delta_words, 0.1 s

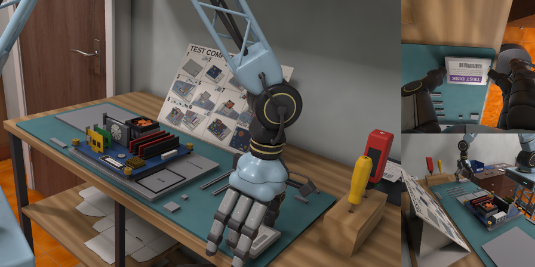R 144 478 644, 1 100 0, -65 1 -76, 93, tips 0 -61 176, 30 98 175, 0 56 178, -30 96 175. Base. Camera 514, 3 39 92, 100 -8 0

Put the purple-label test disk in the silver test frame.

R up 1 tipaway 0 close 15t500522499i500500500m500467495r500499501 B500500500
